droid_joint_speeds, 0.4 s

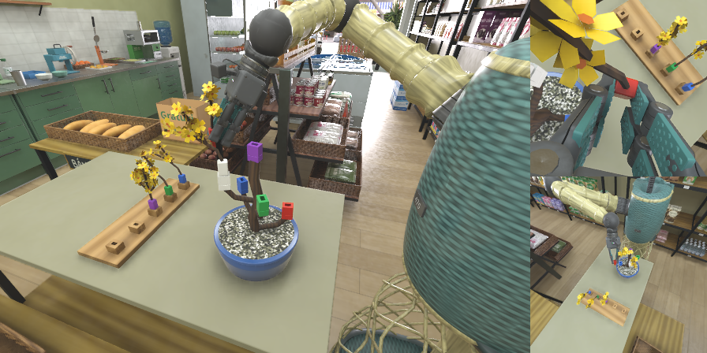R joints 124 45 73 129 89 63 54, 629 -49 1154, 44 25 -86, 52 -85 1, 18. Torso joints 643. Base. Camera 396 451 1375, 21 -82 -53, -97 -25 0

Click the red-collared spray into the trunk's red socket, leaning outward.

[-0.08, 0.20, 0.05, 0.19, 0.21, -0.20, -0.77, 0.89, 0.000, 0.000, 0.000, 0.000]
